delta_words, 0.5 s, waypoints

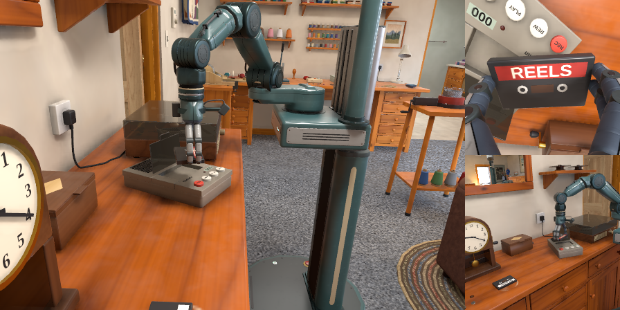R -90 266 778, 0 100 -1, 22 -1 -98, 95, tips 0 -56 123, 10 54 124, -10 54 124. Camera 1237, 1 33 94, 100 -4 0

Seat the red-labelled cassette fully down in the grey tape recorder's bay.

R left 17 down 23 away 49 cw 34 close 15t500513502i500490502m500490502
